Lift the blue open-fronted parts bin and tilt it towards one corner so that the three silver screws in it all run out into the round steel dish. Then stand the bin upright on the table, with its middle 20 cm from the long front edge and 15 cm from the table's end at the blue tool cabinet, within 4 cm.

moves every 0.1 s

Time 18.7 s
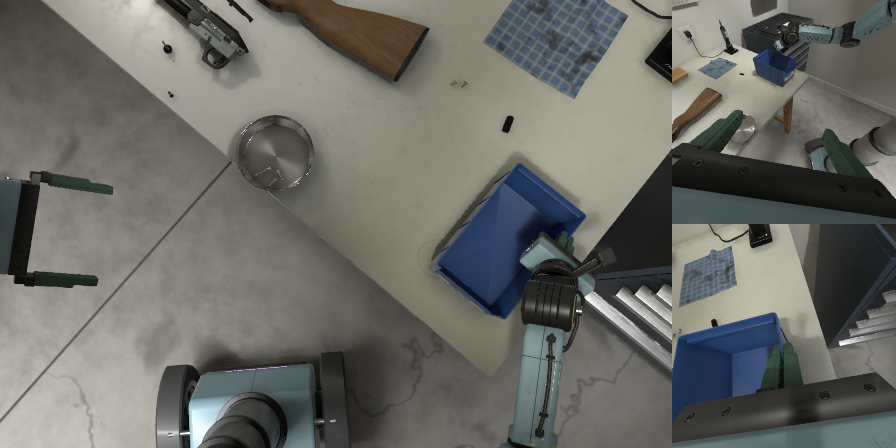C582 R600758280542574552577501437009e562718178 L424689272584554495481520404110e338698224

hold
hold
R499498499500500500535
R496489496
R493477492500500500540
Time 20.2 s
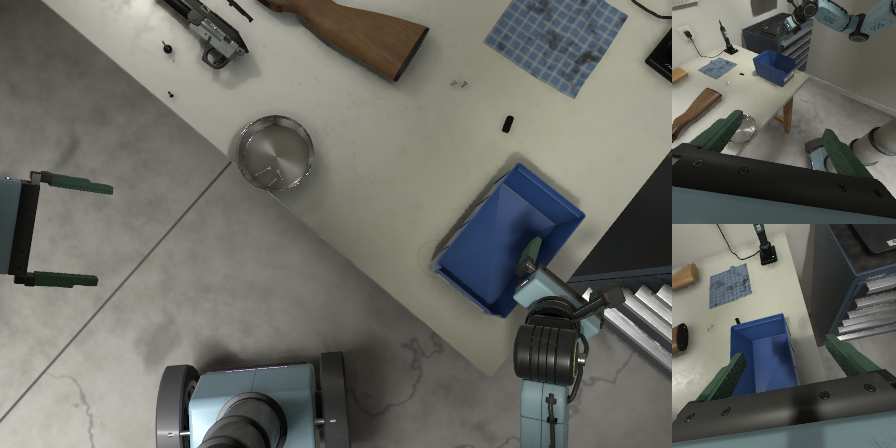C582 R588729266542574553577502436110e565712166 L424689272584554495481520404110e338698224

hold
hold
hold
hold
hold
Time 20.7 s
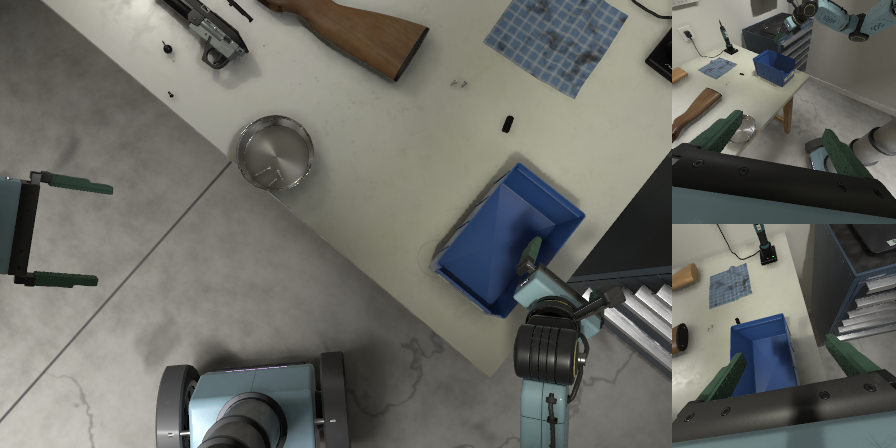C582 R588729266542574553577502436110e565712166 L424689272584554495481520404110e338698224

hold
hold
hold
hold
hold
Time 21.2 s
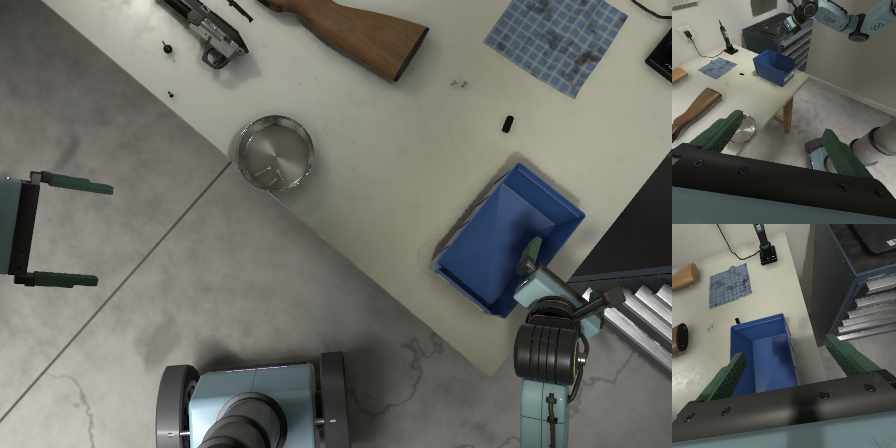C582 R588729266542574553577502436110e565712166 L424689272584554495481520404110e338698224

done
